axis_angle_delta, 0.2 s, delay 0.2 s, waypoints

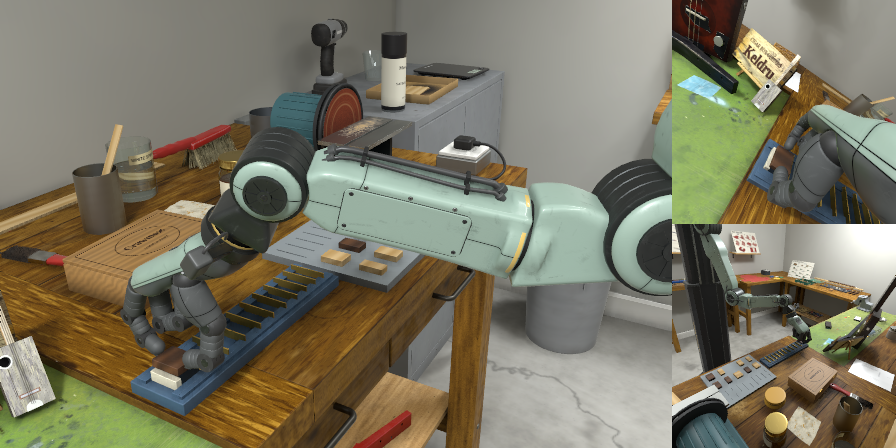R 636 268 36, 0 9 -100, 100 5 0, 18, tips 23 30 129, 23 81 131, 8 54 76, -13 51 67. Base. Camera 151 649 463, 52 -75 -41, -83 -56 -2

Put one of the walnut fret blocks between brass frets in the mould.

position: -0.2 -0.3 -0.2; rotation: 0.98 0.08 -0.16 3.1; gripper: 0.3; thumb: 0.0 0.8 -0.3; index: 0.1 -0.9 -0.4; middle: 0.0 0.0 0.0; ring: 0.0 -0.1 0.1
base: 0.0 0.0 0.0
